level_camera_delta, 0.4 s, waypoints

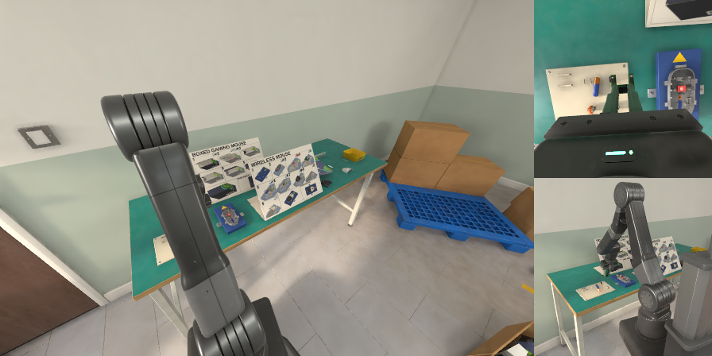R -309 598 571, -20 94 28, 83 1 56, 15. Base. Head -20 34. Camera 687, 0 57 82, 100 0 0

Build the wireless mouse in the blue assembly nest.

R588502546500500499494 B500500500
